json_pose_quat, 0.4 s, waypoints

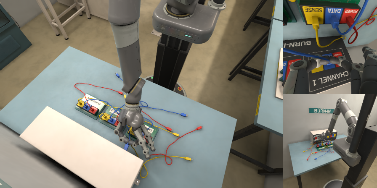R 675 34 116, 67 23 -70, -6 96 26, 0, tips 0 -12 156, 30 106 171, 0 7 158, -30 106 170. Base. Camera 779 136 839, -44 -20 -87, -43 90 1
{"arm": {"position": [0.675, 0.034, 0.116], "rotation": [0.362, 0.020, 0.923, 0.132], "gripper": 0.000, "thumb": [0.000, -0.012, 0.156], "index": [0.030, 0.106, 0.171], "middle": [0.000, 0.007, 0.158], "ring": [-0.030, 0.106, 0.170]}, "base": [0.000, 0.000, 0.000]}

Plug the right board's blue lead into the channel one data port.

{"arm": {"position": [0.690, 0.036, 0.117], "rotation": [0.364, 0.019, 0.922, 0.132], "thumb": [0.000, 0.005, 0.145], "index": [0.030, 0.098, 0.175], "middle": [0.000, -0.021, 0.138], "ring": [-0.030, 0.096, 0.176]}}
